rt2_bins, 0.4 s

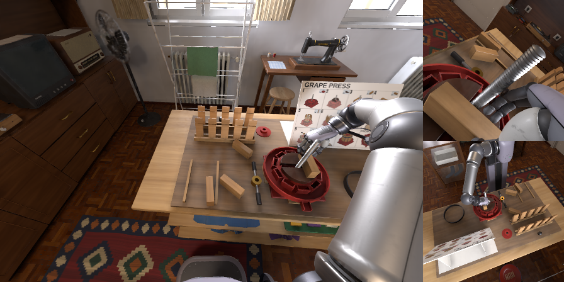R 459 -369 141, -17 0 -99, 8 100 -1, 30, tips 12 18 105, 20 61 105, 5 61 105, -8 32 51. Base. Head -1 48. Camera 130 -4 583, 67 -1 -74, -1 -100 0

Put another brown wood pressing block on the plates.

0 133 193 131 128 130 136 160 128 128 128 128 128 128 128 128 128 128 129 130 128 128 128 128 128
